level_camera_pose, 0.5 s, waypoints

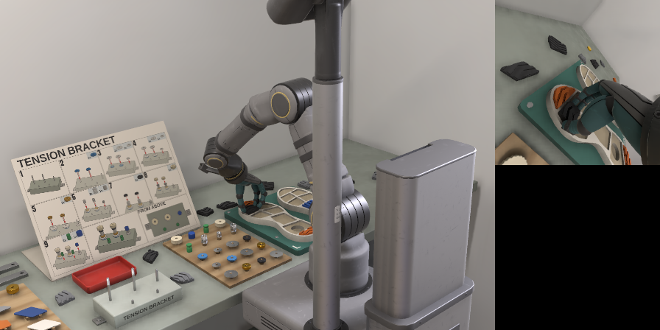R -20 800 1708, 3 100 -1, 74 -1 67, 33, tips 13 15 105, 18 60 105, 3 61 105. Base. Camera 844, -1 37 93, 100 4 0
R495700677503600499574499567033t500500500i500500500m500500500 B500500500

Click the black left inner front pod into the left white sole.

R495700677503600499574499567038t500497500i500503500m500503500
